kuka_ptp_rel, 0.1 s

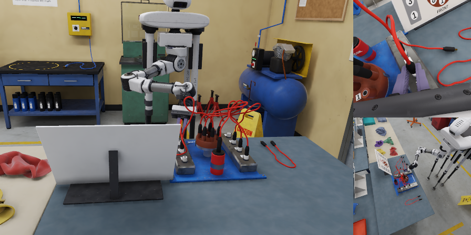R joints 57 78 -92 114 32 -82 78, 839 -49 119, 70 -25 -67, -33 -94 0, 15. Torso joints 675. Base. Camera 2011 -248 605, -93 14 -33, 14 99 4

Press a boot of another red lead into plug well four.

PTP_REL {A1 0.04, A2 -0.27, A3 -0.28, A4 -0.17, A5 -0.37, A6 0.24, A7 0.02}
GRIP(0.0)
